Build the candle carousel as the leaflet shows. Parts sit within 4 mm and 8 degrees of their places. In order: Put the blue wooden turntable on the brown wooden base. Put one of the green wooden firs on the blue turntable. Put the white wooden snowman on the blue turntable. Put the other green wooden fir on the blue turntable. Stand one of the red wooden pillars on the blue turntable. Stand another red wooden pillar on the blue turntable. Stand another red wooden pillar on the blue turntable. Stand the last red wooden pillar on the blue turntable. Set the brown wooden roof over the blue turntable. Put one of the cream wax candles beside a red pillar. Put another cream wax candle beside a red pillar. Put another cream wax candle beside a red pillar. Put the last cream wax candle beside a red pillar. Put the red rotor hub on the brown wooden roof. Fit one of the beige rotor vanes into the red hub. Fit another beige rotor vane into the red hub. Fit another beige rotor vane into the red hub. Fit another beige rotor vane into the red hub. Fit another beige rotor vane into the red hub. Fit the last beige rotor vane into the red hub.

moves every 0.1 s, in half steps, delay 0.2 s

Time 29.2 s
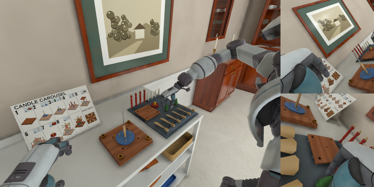C528 R551650477496600500400496501017t521531653i523584655m508555593e679549507 L440592312495586551508551415062t522483653i530401654m506401654e527625239

Rt500503500i501494500
Rt501500500i501496499
Rt501504498i502490497m500500497
Rt502511497i502488496m500499496
Rt501513496i501488496
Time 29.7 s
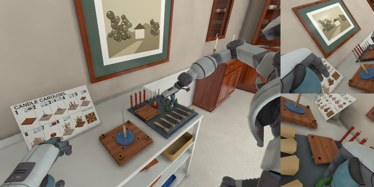C528 R551650477496600500400496501008t521537653i524576655m508555593e679549507 L440592312495586551508551415062t522483653i530401654m506401654e527625239

Rt501514496m500500496
Rm500500496
Ri502488497m500500496
Rt503512497m500500496
hold
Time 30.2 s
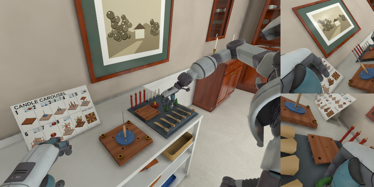C528 R551650477496600500400496501005t520539653i524574655m508554587e679549507 L440592312495586551508551415062t522483653i530401654m506401654e527625239

R500498500i502488496m500500496
R500488500
R498476499m500500496
R493460492
R482452481500502500500m500501498
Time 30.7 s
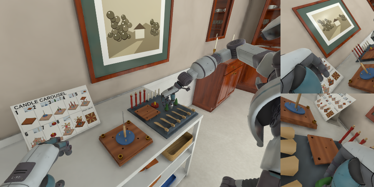C528 R551648477496600500400496501005t521538653i524574655m509554581e679548507 L440592312495586551508551415062t522483653i530401654m506401654e527625239

R460454460501508498500e459478504
R442466441501512498500e428486506
R427476430500516500500e405500504
R424482425500520500500e394506501
R423488422500522500500e384510495
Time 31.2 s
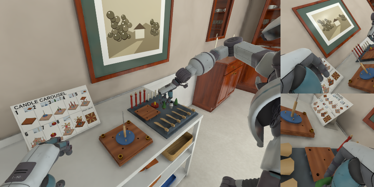C528 R542638468496600501400496507006t521538653i524574655m509555579e672544507 L441592312495586551508551414062t522483653i530401654m506401654e527625239

R423490422502524501500e378514489
R422492424502526501500e378514483
R423496422502526501500e374514475
R423496422502526501500e372512467
R425496424502526501500e374510458
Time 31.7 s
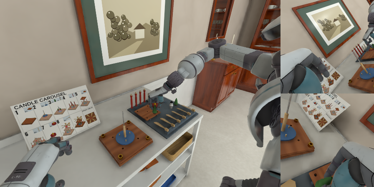C528 R521635448497600501404497529006t521538653i524574655m509555579e642546505 L440592312495586551508551414062t522483653i530401654m506401654e527625239

R423494422502526501500e374508451
R423496422502524501500e376510442
R423496422500524500500e382510437
R424492425502522501500e390508433
R427500428502520501500e397512428
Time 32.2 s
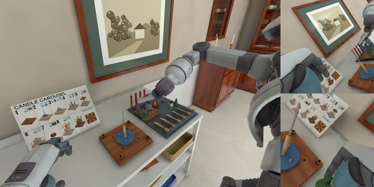C528 R501634428497600502414496550006t521538653i524574655m509555579e608549494 L440592312495586551508551414062t522483653i530401654m506401654e527625239

R432502431502518501500e408512429
R440502440500514503500e427510438
R453510452500508500500e446516452
R472516474500504500500e467514468
R488520489
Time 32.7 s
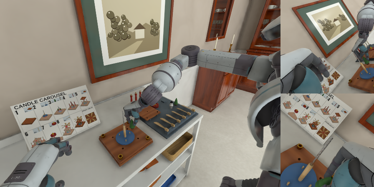C528 R483634410497600503423496564006t521538653i524574655m509555579e583552476 L440592312495586551508551414062t522483653i530401654m506401654e527625239

R498514499500500503500
hold
hold
hold
hold
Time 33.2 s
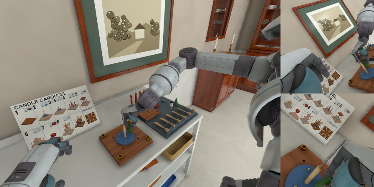C528 R481637408497600503424495564006t521538653i524574655m509555579e579555472 L440592312495586551508551415062t522483653i530401654m506401654e527625239

R499504502502500501500
R498508503502500504500
R499510502t503513497m500501500
R500510500
R500508500
R500510500
